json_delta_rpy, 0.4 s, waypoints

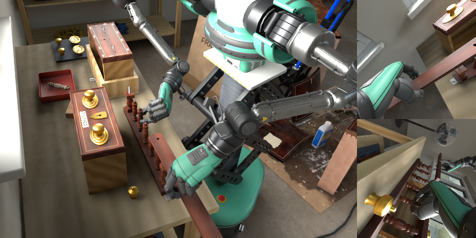R 459 57 76, 93 -14 -35, 15 99 -1, 5, tips 16 32 124, 16 60 125, 7 44 66, -10 42 59, -21 41 53. L 536 407 153, 1 1 -100, -98 18 -1, 29, tips 15 -24 124, 23 -68 125, 7 -68 125, -10 -43 56, -22 -42 51. Camera 838 775 773, -45 -61 -65, -83 55 6

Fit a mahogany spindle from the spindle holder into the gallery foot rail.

{"right": {"position": {"x": 0.0, "y": -0.7, "z": -9.5}, "rotation": {"roll": 0.1, "pitch": 0.1, "yaw": 0.1}, "grip": 0.00, "thumb": {"thumb_x": 0.6, "thumb_y": 6.4, "thumb_z": -1.7}, "index": {"index_x": 0.9, "index_y": -6.3, "index_z": -1.9}, "middle": {"middle_x": -0.1, "middle_y": 0.1, "middle_z": -0.3}, "ring": {"ring_x": 0.0, "ring_y": 0.0, "ring_z": -0.1}, "little": {"little_x": 0.4, "little_y": 0.0, "little_z": -0.4}}, "left": {"position": {"x": -0.2, "y": -0.3, "z": 0.6}, "grip": 0.14, "thumb": {"thumb_x": 2.0, "thumb_y": -20.9, "thumb_z": -6.0}, "index": {"index_x": -1.0, "index_y": 8.8, "index_z": -2.2}, "middle": {"middle_x": -0.5, "middle_y": 10.2, "middle_z": -4.0}, "ring": {"ring_x": -0.1, "ring_y": -0.2, "ring_z": 0.0}, "little": {"little_x": 0.4, "little_y": 0.0, "little_z": -0.1}}}
